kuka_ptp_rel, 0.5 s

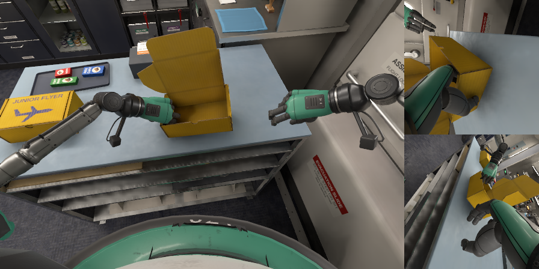R joints 52 73 -71 109 111 -41 -84, 427 -212 107, 35 10 -93, -4 100 9, 39, tips 15 20 124, 24 74 126, 6 74 125, -10 40 66, -22 39 60. L joints 19 45 -37 99 76 -44 -93, 481 149 30, 60 -6 -80, 14 99 3, 4, tips 16 -39 122, 23 -60 124, 6 -56 123, -10 -43 53, -22 -42 51. Torso joints 363. Base. Head 4 56. Camera 76 2 558, 54 4 -84, 7 -100 0

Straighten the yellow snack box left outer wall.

R: PTP_REL {A1 -0.06, A2 0.09, A3 -0.01, A4 0.09, A5 0.03, A6 0.08, A7 -0.05}
R: GRIP(39.7)
L: PTP_REL {A1 7.63, A2 -4.62, A3 0.54, A4 -14.36, A5 11.06, A6 -11.02, A7 -20.01}
L: GRIP(0.2)
SET_base({forward 0.4, left -0.2, turn_left -0.02})
